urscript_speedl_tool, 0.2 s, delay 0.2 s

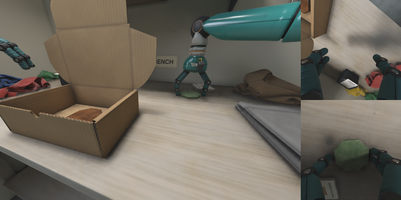R 176 145 424, -1 100 0, -99 -1 10, 95, tips 0 -56 146, 12 55 147, -12 55 146. L -434 36 313, 21 94 27, -95 26 -18, 110, tips 0 65 146, 12 -63 146, -12 -62 147. Base. Camera 962, 0 39 92, 100 0 0

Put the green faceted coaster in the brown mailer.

speedl(in_tool([0.003, 0.002, -0.006, 0.00, 0.00, 0.00]), a=5) # right
rq_move(104) # right
set_thumb([0.000, 0.064, -0.001]) # right
set_index([0.000, -0.060, 0.000]) # right
set_middle([0.000, -0.062, 0.000]) # right
speedl(in_tool([0.000, 0.000, 0.000, 0.00, 0.00, 0.00]), a=5) # left
rq_move(32) # left
set_thumb([0.000, 0.000, 0.000]) # left
set_index([0.000, 0.000, 0.000]) # left
set_middle([0.000, 0.000, 0.000]) # left
set_base([0.000, 0.000, 0.00])
